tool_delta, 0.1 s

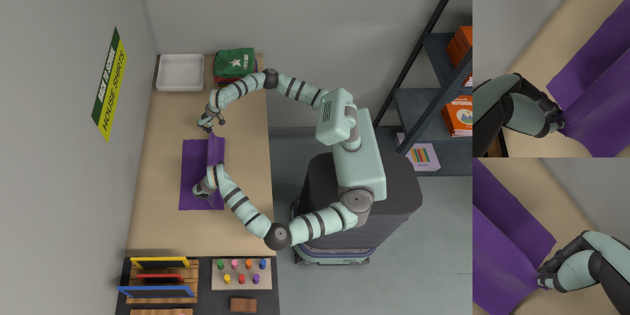R -139 1233 883, 22 98 0, -98 22 -1, 0, tips 12 32 105, 18 41 105, 3 40 105. L -139 1234 566, 22 98 0, 98 -22 0, 0, tips 12 -32 104, 18 -41 105, 5 -40 104. Base. Camera 2129, -1 86 52, 100 1 0

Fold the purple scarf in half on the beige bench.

R500515509501500500500t502523490i498485493m501494496 L501484509500500500500t502479492i498515493m500506497 B500500500
